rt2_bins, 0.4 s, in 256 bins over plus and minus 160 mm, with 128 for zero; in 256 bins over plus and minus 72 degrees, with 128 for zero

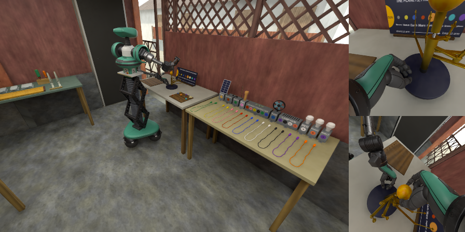R 482 -256 1026, 0 0 -100, 22 98 0, 28, tips 15 17 124, 15 75 125, 6 45 63, -10 42 56, -22 42 51. L 453 -198 840, 13 -52 -85, -97 -26 0, 6, tips 15 -36 124, 24 -57 125, 6 -57 125, -10 -41 66, -22 -39 60. Base. Camera -1255 -1616 1659, 68 51 -53, 60 -80 -1

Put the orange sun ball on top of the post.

0 128 128 122 128 128 128 222 128 128 128 128 128 128 128 128 128 128 128 128 128 128 128 128 128 128 128 128 128 218 128 128 128 128 128 128 128 128 128 128 128 128 128 128 128 128 128 128
